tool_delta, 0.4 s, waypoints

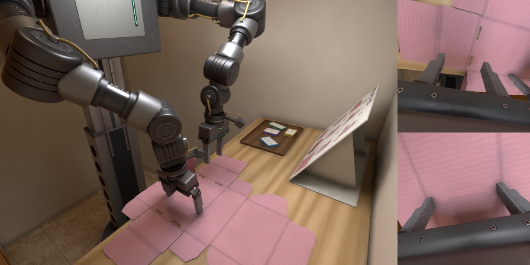R -61 471 495, 11 99 13, 78 0 -63, 110. L 37 404 632, -4 100 -8, -62 -9 -78, 65. Base. Camera 488, -1 45 90, 100 3 0

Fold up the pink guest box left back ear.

R498499513500500500501 L588489526502511500507 B500500500
